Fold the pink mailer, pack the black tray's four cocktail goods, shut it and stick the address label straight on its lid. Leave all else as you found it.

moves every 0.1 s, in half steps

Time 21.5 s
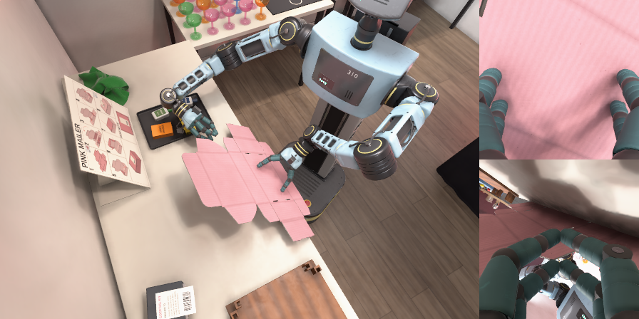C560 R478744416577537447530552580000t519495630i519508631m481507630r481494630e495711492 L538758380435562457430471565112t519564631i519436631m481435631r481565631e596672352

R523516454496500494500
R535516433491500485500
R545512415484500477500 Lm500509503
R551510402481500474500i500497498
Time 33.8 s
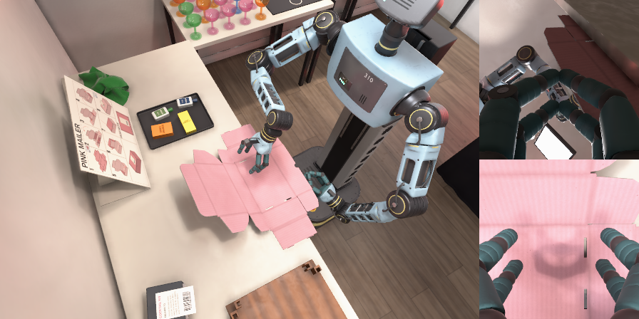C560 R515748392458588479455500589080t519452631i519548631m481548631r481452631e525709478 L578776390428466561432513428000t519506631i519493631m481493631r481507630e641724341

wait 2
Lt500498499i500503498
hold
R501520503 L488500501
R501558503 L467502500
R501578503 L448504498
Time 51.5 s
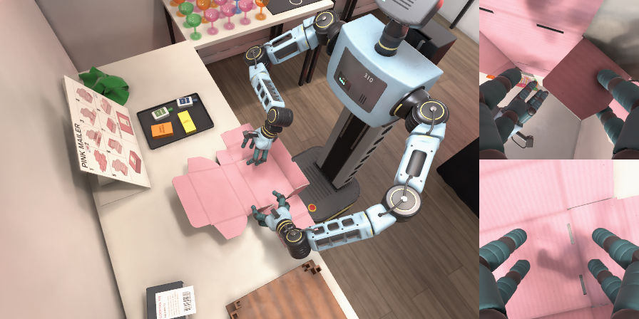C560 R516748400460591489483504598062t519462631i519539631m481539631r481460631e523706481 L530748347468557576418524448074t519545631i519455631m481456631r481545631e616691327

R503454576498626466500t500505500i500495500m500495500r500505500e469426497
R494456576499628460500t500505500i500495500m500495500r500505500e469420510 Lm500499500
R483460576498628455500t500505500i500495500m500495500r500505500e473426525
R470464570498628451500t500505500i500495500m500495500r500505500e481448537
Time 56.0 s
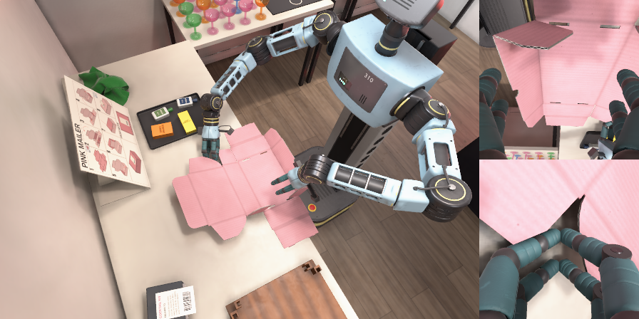C560 R477760401498571429484430430000t519495630i519508631m481506631r481493631e524709499 L552736367489596524411501455112t519564631i519435631m481435631r481564631e627666323

L527572572445506475500e375476553
L516588542e408508542
L510600518486502496500
L506604505
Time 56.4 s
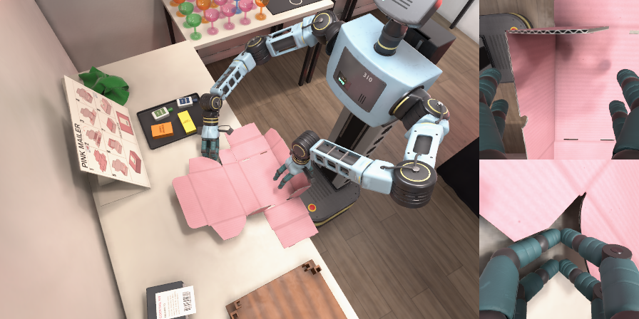C560 R476761401498571429484430430000t519495630i519508631m481506631r481493631e524709499 L556749375500600501410500457112t519564631i519436631m481436631r481564631e610664329

L504590500
L503572499500500500500
L502552501
L502538501
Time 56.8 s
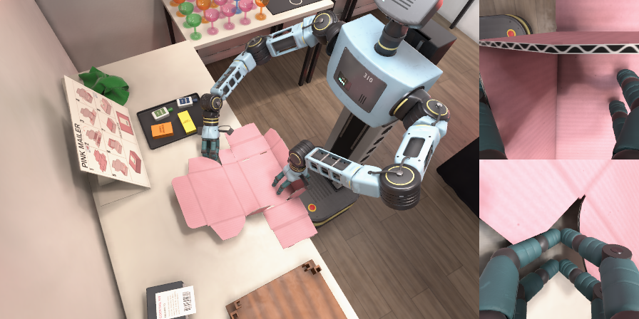C560 R476760401498571429484430430000t519495630i519508631m481506631r481493631e524709499 L556761375500600500410500457112t519564631i519435631m481435631r481564631e606670331

Ri500497498 L502524501m500501500
hold
Rm500497498r500503498 Li500502501m500503501
Lt500497501i500503501m500504501
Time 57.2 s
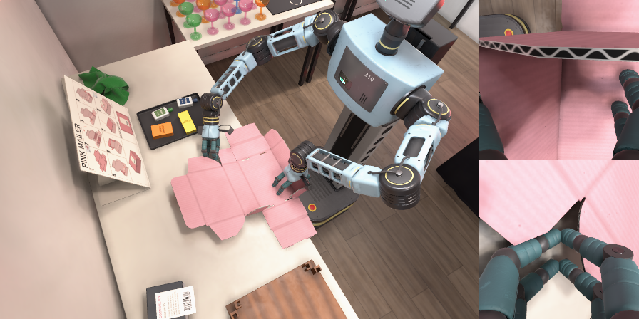C560 R477760401498571429485430430000t518495630i519508630m481506631r481493631e524709499 L556763376498600499410498457112t519566630i519433630m481433630r481566630e606671331

Li500504501r500497501
Lt499496502i500505502m500505502
R498506504496504505500 Li500505502r500496502
R492510512486510516500 Li500505502
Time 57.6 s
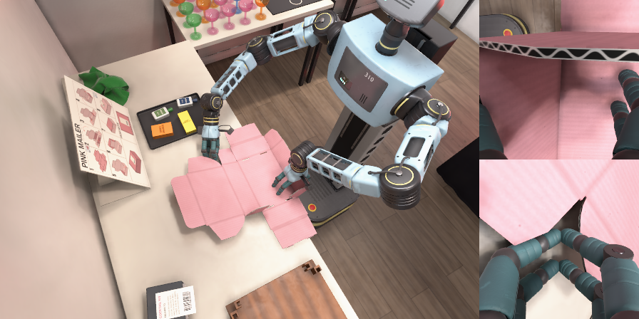C560 R476760401497570429485429431000t518495630i519508630m481506630r481493630e524709499 L556763376498600499410498457112t519566631i519434630m481434630r481566631e606671331

R494514519484518521500 Lt500496502
R504512520489528519500t500501500 Lt500495502i500505502m500505503r500496502
R516508514495534511500 Li500505502m500505503
R531500499498534505500e538542528 Li500505502m500506503r500495502
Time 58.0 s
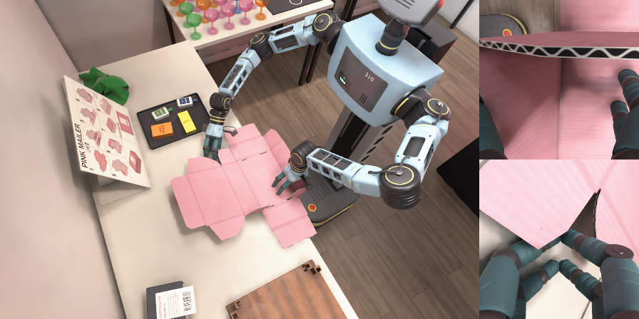C560 R477762404480565427482424437000t518495631i519508630m481506630r481493630e527711507 L556763376497600499410497457112t519566631i519436631m481434631r481566631e606671331

R530496496497532501500t500502499e567580507 L499514497t499495501r500495501
R524494500497526501500e580596493 Lt499494501
R514492508501520498500t500504498i500494498m500495498r500505498e569576488 Lm500506502r500495501
R514488508502512495500t500508497i500489495m500490495r500510495e546548490 Li500502501r500495502
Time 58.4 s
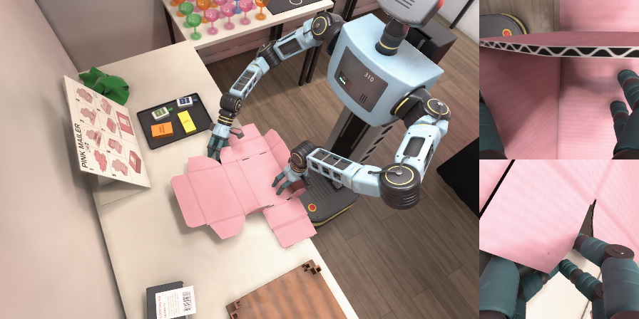C560 R480761404471564429475423441000t519495630i519509631m481506630r481493630e537723507 L556763376497600499410497457111t519565630i519437631m481435631r481565631e606671331

R517484506503502493500t500508497i500486494m500488495r500512495e525524494 Lm500506502
R521480503502492490500i500485494e510510498 Lt499494502r500494502
R523480504504484491500i500484493 Li500502501
R525482503504478491500t500506498
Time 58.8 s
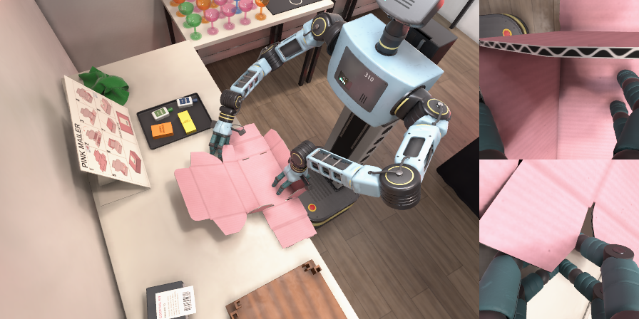C560 R483758405475566430472425440000t519498630i519509631m481505630r481494630e540725506 L556763376497600499410497457111t518564630i519437631m481437631r481565631e606671331

R523486502505478494500 Lt499494503i500502501
Ri500484493m500488494
Ri500483492 Lt500494503r500494502
hold
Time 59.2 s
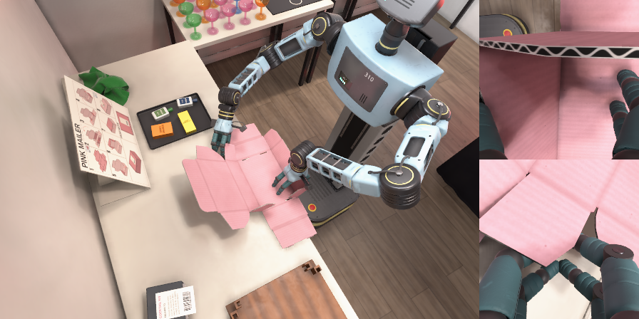C560 R485755405483568429475427436000t518498630i519509631m481505630r481494630e538724507 L556763376498600499410498457112t518565631i519436631m481436631r481564631e606671331

Rt500508496i500485493
hold
R505504498501496498500i500485494r500512495
R509506504504482495500
R517506510506466492500 Lt500493502
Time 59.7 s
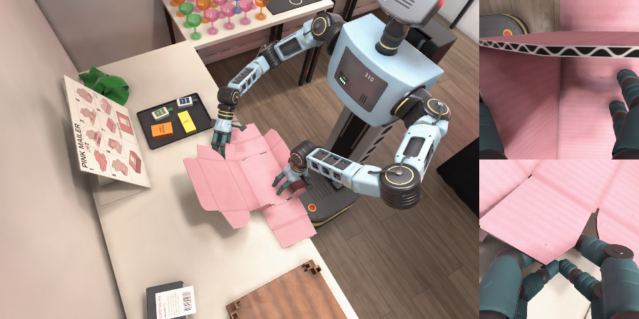C560 R486756406486569429477428435000t518498630i519510631m481505630r481494631e538724507 L556763376498600499410498457112t519565631i519436631m481436631r481564631e606671331

R531510519508448493500 Lm500504502r500494502
R545510523504438495500t500506497r500512494 Lt500493501
R555506519502436501500 Lr500495502
R559500510498438504500
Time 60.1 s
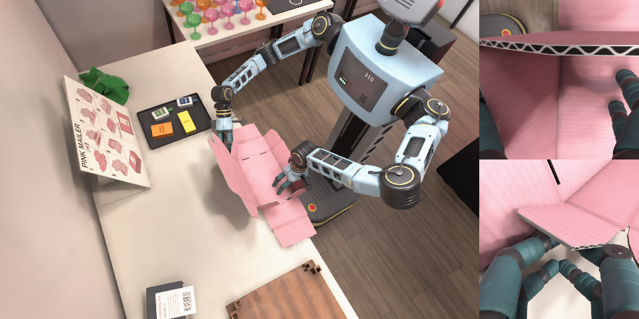C560 R493757409510571430497430429000t518497630i519509631m481505630r481494631e535721507 L556763375497600499410497457110t519563631i519436631m481436631r481563631e606671331

R560496494499446508500 Lr500496502
R558492478499454508500 Lt499495502
R553486461499468508500
R546482448497478507500t500502499i500494497m500496498r500504498 Lt499496502i500501500r500496502
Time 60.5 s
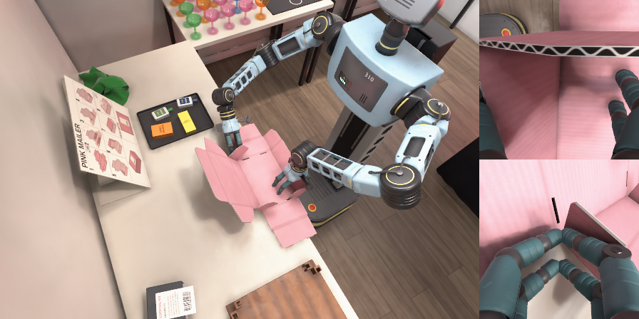C560 R503756406524571434517430431000t518497631i519508631m481505630r481494631e534721505 L556763376497600499410497457110t519563631i519437631m481436631r481563632e607671331

R535486437497486507500t500501499i500495498m500497499r500503499 Lm500504501
R526494433497490507500
R516508431r500503498 Lr500496501
R509522432i500495498m500498499 Lt500496501
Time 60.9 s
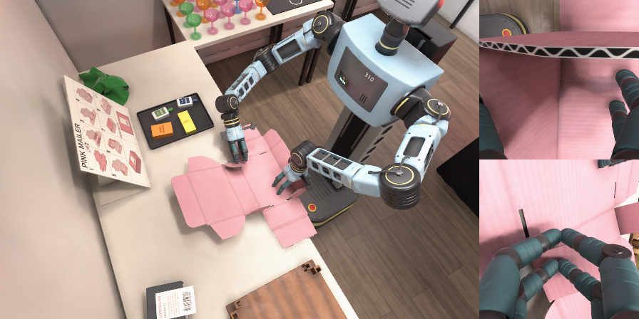C560 R507755396525571434523429433000t518496631i519508631m481506631r481493631e533721498 L556763376497600499410497457111t518563631i519436631m481436631r481564631e606671331

R501532439t500502499
R497536448499498502500i500496498m500497498
R498534466497494507500r500503499 Lt500496502m500504502
R498530481496488514500 L499512497
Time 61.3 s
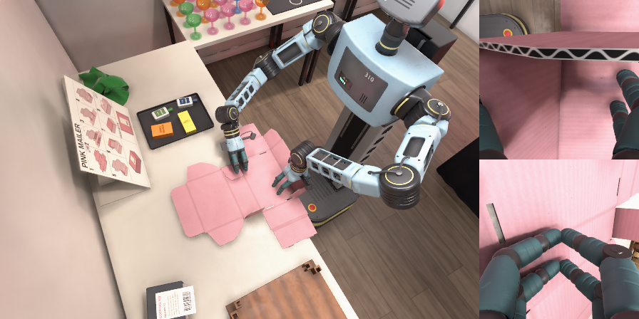C560 R507759388525571434525429434000t518495631i519508631m481507631r481494630e533722489 L556763376498600499410498457112t519564631i519435630m481435631r481565631e606671331

R499522493 L498498495502502496500
R499514497499492508500 L494484489502504496500i500503502
Rm500496498 L480480482
Rr500498501 L466484478r500498501
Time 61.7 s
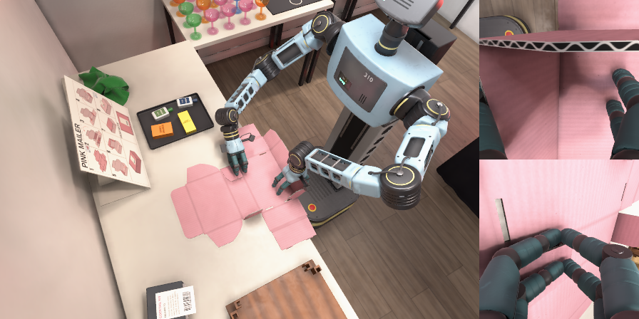C560 R506762388524571434532430437000t519496630i519508631m481510631r481498628e534722489 L555761374499600500409499458108t519561633i519437631m481438632r481561632e607671330

Rt500503499i500493497m500492497r500499501 L457492478t500502499r500502499
Rt500507497i500488495m500486494r500504498 L457502478t500504498r500503499
Rt500508496i500487493m500485493r500506497 L468512483m500502501r500503499
Ri500487494 L483520490
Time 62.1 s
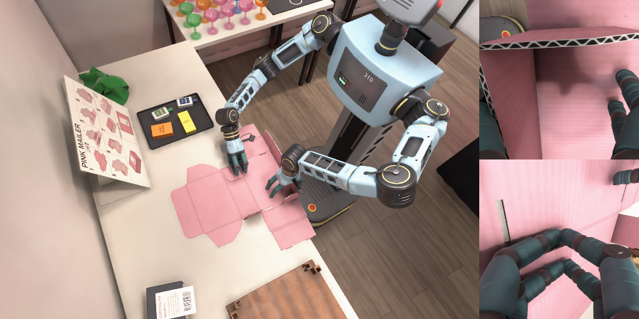C560 R506762387524571434533430437000t519496630i519508631m481509631r481499627e534722489 L549761371500600500409500459110t519564631i519437632m481439632r481563632e605671332

Rr500506498 L496522498m500500501
R504500502501502498500m500485493 L502522501m500499500
R504484511503508493500t500508497i500486494m500484493r500507498 L502518501m500499499
R504468524504512486500 Li500499499m500499499
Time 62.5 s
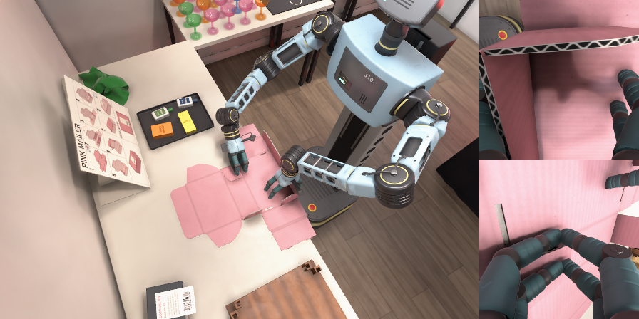C560 R507761388524571434530430436000t518496630i519508631m481508631r481497628e534722489 L548763371498600500409498458111t519565630i519438632m481438632r481565631e604672332

R513458543503512488500 Lm500499499
R525458562e510502566 Lm500498499
R538474590501500498500e520504595 Lt500498501i500499499
R543488614499496502500
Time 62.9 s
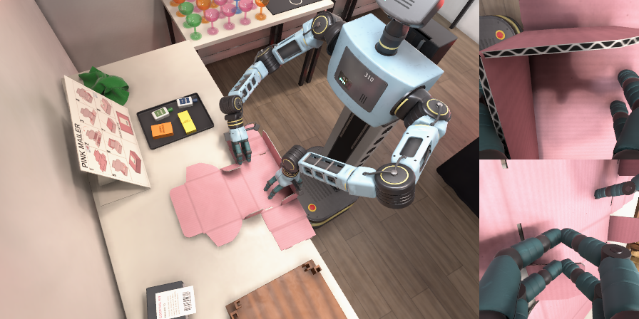C560 R510755398524571433525429434000t518497631i519508631m481508631r481497629e535722499 L548763371497600499409497458112t519565630i519436631m481436631r481565631e604672332

R543502636498494505500t500505498i500491496m500490496r500504498
R541508646497492507500t500502499i500495498m500495498r500499500 Li500499500
R543510647496492509500i500496498
R551508644498492510500t500502499 Lt500497502r500498501
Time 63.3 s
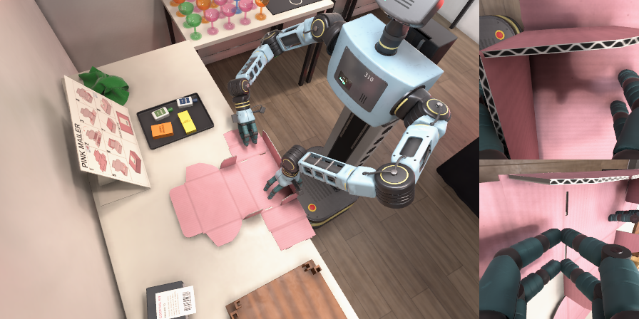C560 R517756421522570433530429436000t518496631i519508631m481507631r481494630e541719521 L548763371497600499409497458112t519565630i519435631m481436631r481565631e604672332

R568508630499492508500
R580506609499494506500t500502499 Lr500497501
R568504573 Lt500496501
R542502537499496502500
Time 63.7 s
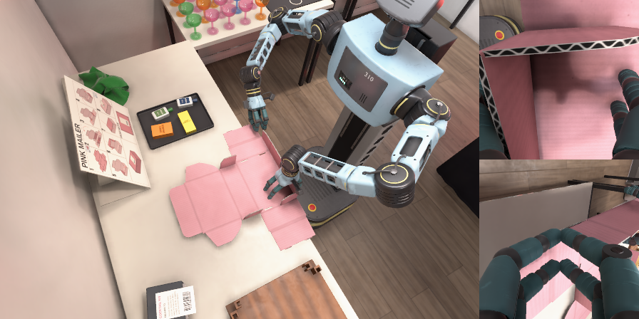C560 R528757438521571433534430437000t518496631i519508631m481507631r481494630e549705541 L548763371497600499409497458112t519566631i519435631m481436631r481565631e604673332

Rt500502499i500496498 Lt500495501i500501501r500496501
hold
Lt500495502
Lr500496502
Lt500495502
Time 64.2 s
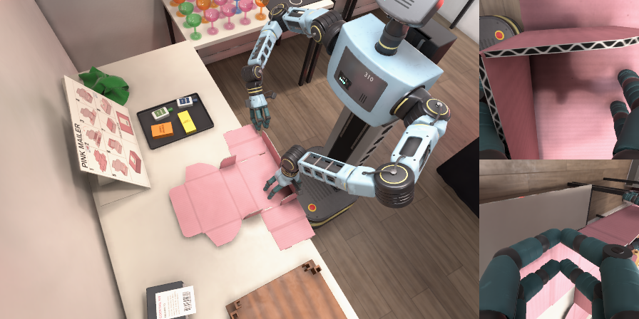C560 R529757439522571433535430438000t518496631i519508631m481507631r481494630e549702543 L548763371497600499409497459112t519565631i519436632m481436631r481565630e604672332

R523502497t500501499
R560508494500498500500 Lt500494502r500495502
R571512475500496500500
R555514448500494500500 Li500501499
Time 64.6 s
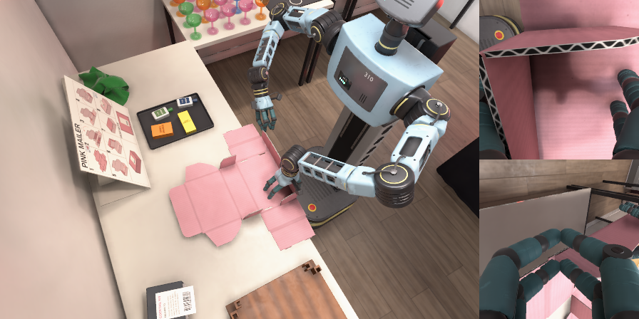C560 R536758437523571433535430438000t519495630i519508631m481507631r481494630e550702544 L548763371497600499409497459112t519565631i519436632m481436631r481565631e604672332

R513512429500490500500t500502499 Lr500495502
R473510424502488501500r500503499 L505510498t500494502i500500499
R449506424502488501500 Lr500494502
R437504425 Lt500493502
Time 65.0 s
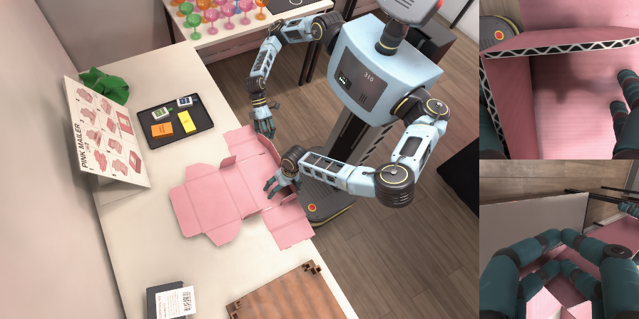C560 R533760425527571435539430440000t519495630i519508631m481507631r481494630e548715533 L548763371497600499409497459112t519565631i519436631m481436631r481565631e604672332

R437502421500496500500
R441502418
R456500414
R475500410
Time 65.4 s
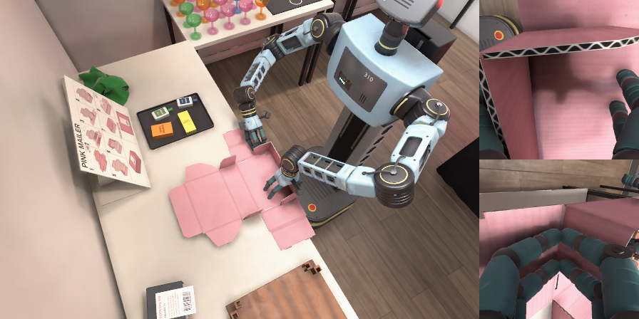C560 R524760414528571435540430441000t519495630i519508631m481507631r481494630e543722519 L548763371497600499409496459111t519564631i519436631m481436631r481564631e604672332

R505498412 Li500499501
R538500423
R560500440t500502499r500502499 Lt499494502
R573502461
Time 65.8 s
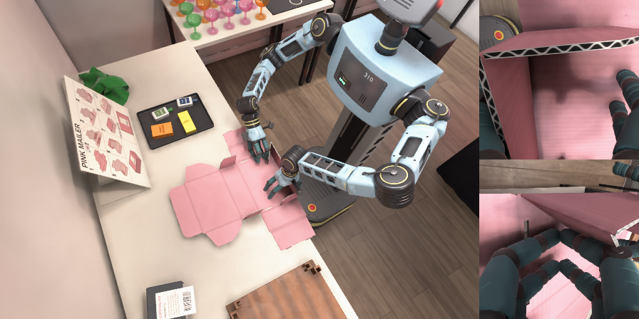C560 R529760401527571435540430440000t519495630i519508631m481507631r481494630e541726508 L548763371497600499409496459112t518564631i519435631m481436631r481564631e604672332

R562502480 Li500501500
R542502490
Ri500497498
Rr500503499 Li500501500r500495502
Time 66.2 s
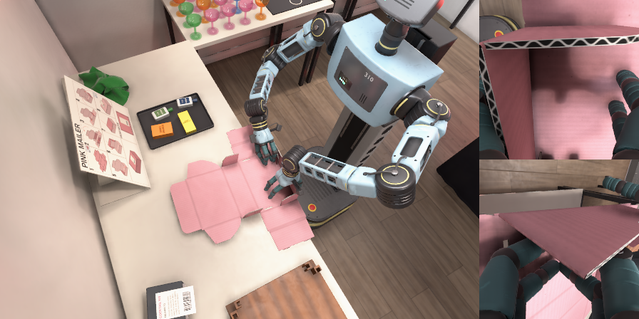C560 R535760399527571435539430441000t519495630i519507630m481507631r481493630e543727507 L548763371496600499409496459112t518564631i519436631m481435631r481563631e605672332

R486498502 Lt500494503m500501501
R456494509i500498499 Lm500502501r500496502
R426482512500502500500t500501499 Lt501495502
R407470515502506496500
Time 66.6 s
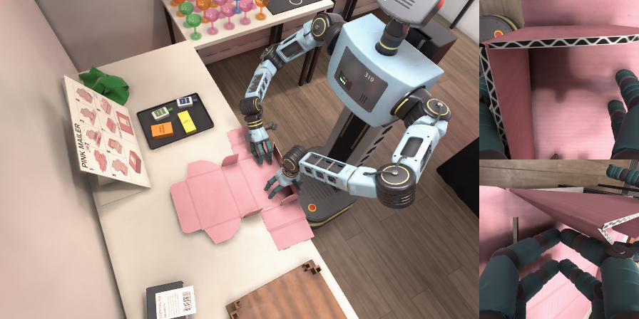C560 R528759400527571435539430440000t519495630i519508630m481507631r481493630e541726507 L548763371496600499409496459111t518563632i519436631m481436631r481563632e605672332

R410448514503508493500 Lr500497501
R422426513504512491500i500497499
R437406513505512489500t500502500
R448392514505514489500 Lt500496501i500499500r500498501
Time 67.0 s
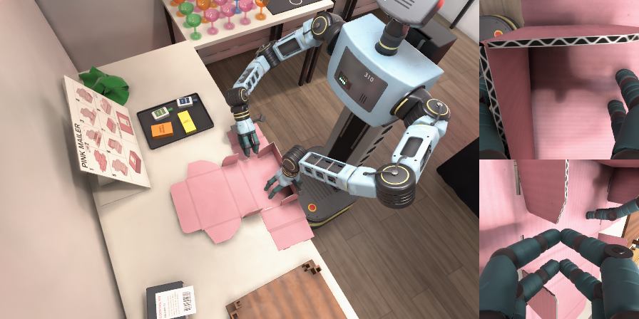C560 R516748402527571435532429437000t519495630i519508630m481507631r481493630e536722505 L548763371496600499409496459111t519563632i519436631m481436631r481563632e605672332

R464408512504510491500
R479440508 Lr500498500
Lr500498500
hold
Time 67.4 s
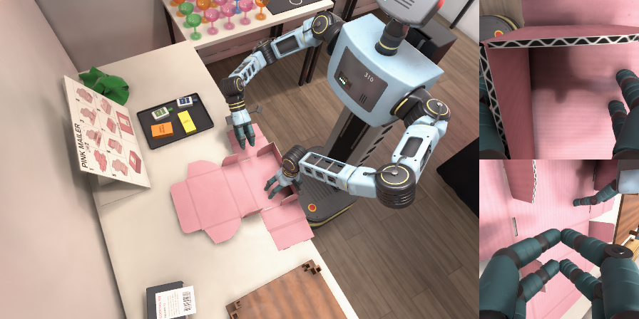C560 R512738404527571435527429435000t519495630i519508630m481507631r481493630e532718505 L548763371496600499409496459112t519564631i519435631m481436631r481563631e605672332

Lr500499500
Rt500502499 Li500501500
Lt500496501r500499501
hold
R499502497 Lr500499501
hold
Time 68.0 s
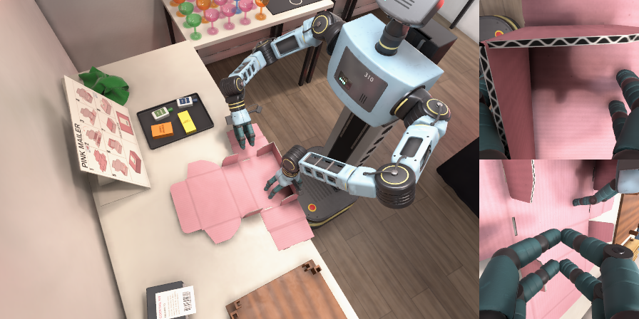C560 R512738404527571435527429435000t519495630i519508630m481507631r481493630e532718505 L548763371497600499409497459111t518564631i519436631m481436631r481564631e604672332

hold
hold
R504502506500502500500
R525508538500506500500e523508546 Lr500500501
R552518574500512500500e545506595 Lm500501500
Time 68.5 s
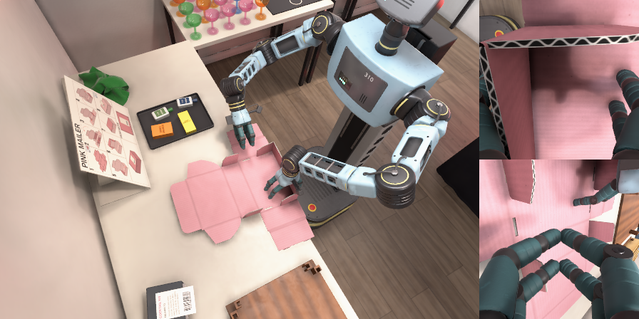C560 R512738404527571435527429435000t519495630i519508630m481507631r481493630e533718506 L548763371497600499409497459111t518564631i519436631m481436631r481564631e605672332

R575528605500516500500e563494632 Li500499499
R589534613500516500500
R595550605501514498500 Lt501497502
R598566589501510498500 Li500500501r500499500
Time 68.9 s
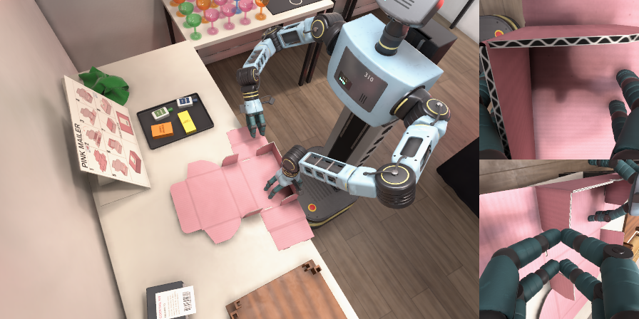C560 R525743421520571432521429433000t519495630i519508630m481507631r481493630e543716528 L548763371497600499409497459112t519564631i519436630m481437631r481564632e605673332

R597582571501508498500 Li500500501
R591592557 Lm500499500
R568594538501504498500i500496498 Lt500496501r500499500
R541592521
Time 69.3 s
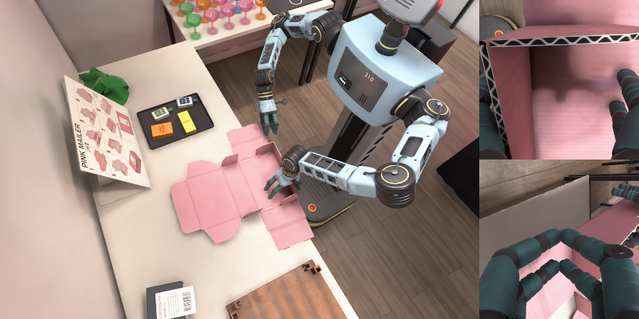C560 R539757432517570431518429432000t519495630i519508630m481507631r481493630e553710541 L548763371497600499409497459112t519564631i519435631m481436631r481564631e604673332

R515578507
R495562496i500496499
R484538493502500501500
R476520489
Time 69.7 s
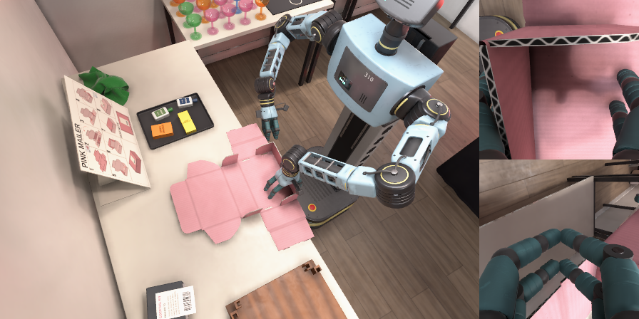C560 R540767432517570431517429432000t519495630i519508630m481507631r481493630e557714540 L548763371497600499409497459112t519564631i519435631m481435631r481564631e604673332

R475506488
R476498489 Lt500495501r500499500
R490478498
R506452507500498500500
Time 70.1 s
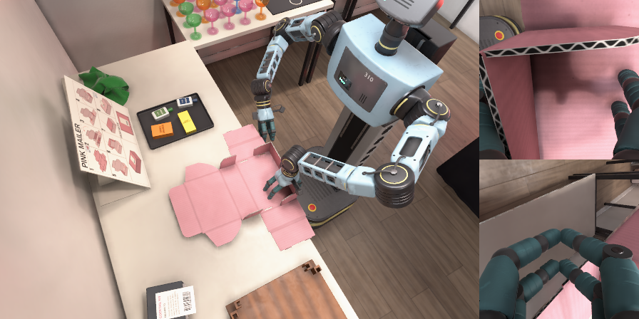C560 R536768431517571431517429431000t519495630i519508631m481506631r481493630e555716538 L548763371497600499409497459112t519565630i519435631m481436631r481566630e604673332

R506420507499494502500 Lt500494502m500501500r500496501
R492400494498488504500 Li500501500r500496502
R459394470498476510500
R432398447494466517500 Lt500493503r500495503
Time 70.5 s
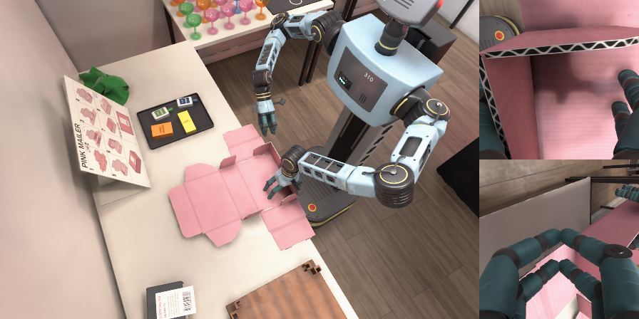C560 R536757431519571432520429432000t519495630i519508631m481506631r481493630e551711539 L548763371497600498409497458112t519565630i519436631m481437631r481566630e604673332

R412402429492458523500i500497498 Li500500499
R410410424491454524500 Lr500494502
R433434441493466521500m500497498 Lm500499500r500494502
Lr500494502
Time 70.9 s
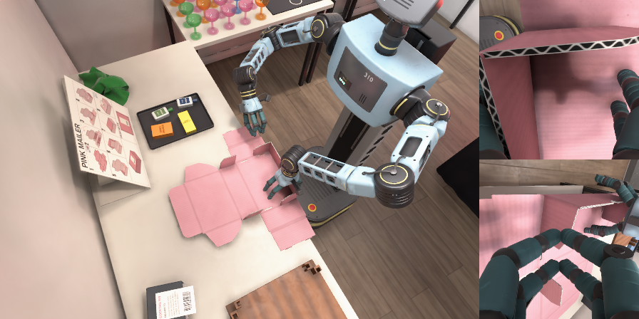C560 R521741420526571434545431443000t519495630i519508630m481507631r481493630e539716524 L548763371497600498409496459112t519565631i519436631m481436631r481565631e604672332

R487484485498492505500 Lr500494502
hold
Lt500493502r500493502
hold
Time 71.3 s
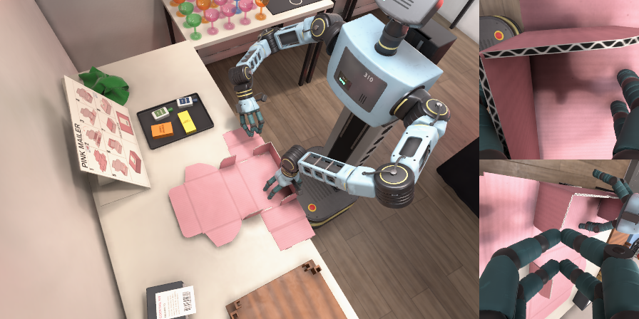C560 R519739418527571435548431446000t519495630i519508630m481507630r481493630e538716521 L548763371497600498409496459112t519565631i519436630m481435631r481565631e604672332

R490500489493490510500t500498501i500501500m500501500r500499500
R469498471480468524500t500481503i500516503m500517503r500483503 Li500500501r500493503
R447496452467448538500t500468503i500533502m500534502r500465502 Lt499493503m500501500
R434496441459434547500t500462499i500536500m500537500r500463500 Li500500501
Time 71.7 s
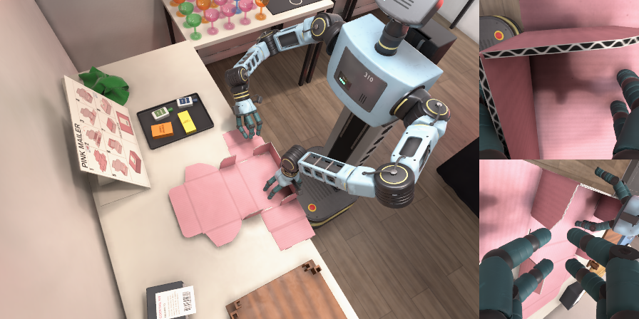C560 R515738415529568433561433458026t519479633i519521633m481520633r481480632e536717517 L548763371497600498409496459112t519564631i519436631m481436631r481565631e604672332

R430496437454430552500t500474498 Lr500492503
R429494435454428554500
R427498434456432548500t500496499 Lt500493502
R423504432461438542500i500502500r500498500 Lr500492502
